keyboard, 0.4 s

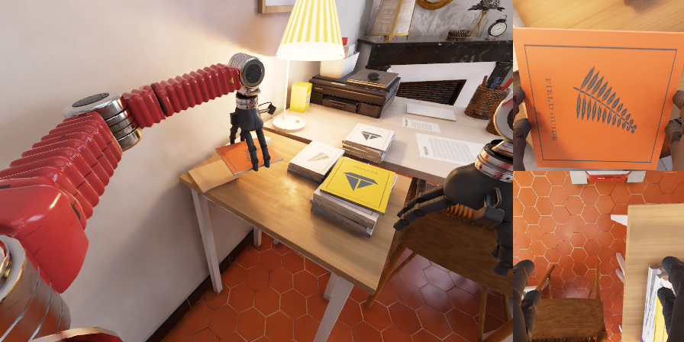R 342 341 259, 0 100 0, -80 0 60, 126, tips 18 -74 147, 18 74 147, -18 74 147, -18 -74 147. L -25 372 597, 0 100 0, 47 0 -88, 126, tips 18 81 142, 18 -81 143, -18 -81 143, -18 81 142. Camera 475, 0 60 80, 100 0 0

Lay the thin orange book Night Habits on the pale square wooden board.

L> a63 f35 w18 q15
